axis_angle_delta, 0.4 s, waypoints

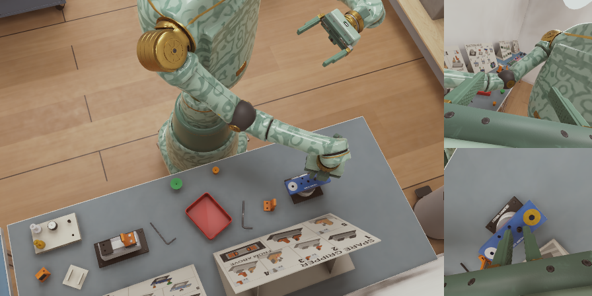R 534 -121 976, 0 0 -100, 93 37 0, 19. L 326 65 1300, -37 -93 -7, -93 36 9, 110. Base. Camera 487 -726 2288, -18 35 -92, 82 56 5

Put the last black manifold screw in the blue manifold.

right position: -2.1 -0.3 1.1; rotation: -0.01 0.00 1.00 37.3
left position: 0.0 0.0 0.0
base: 0.0 0.0 0.0
